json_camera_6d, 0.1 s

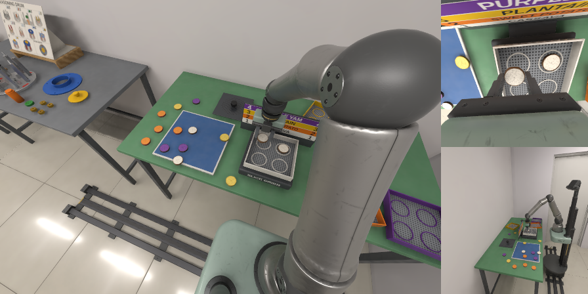R 178 -44 712, 0 57 82, 94 29 -20, 44. Base. Camera 688, 0 -56 -83
{"arm": {"position": [0.178, -0.044, 0.712], "rotation": [0.351, -0.770, 0.533, 0.937, 0.290, -0.197], "gripper": 0.044}, "base": [0.000, 0.000, 0.000]}

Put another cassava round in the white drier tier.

{"arm": {"position": [0.191, -0.033, 0.739], "rotation": [0.351, -0.774, 0.528, 0.936, 0.289, -0.200], "gripper": 0.042}, "base": [0.000, 0.000, 0.000]}
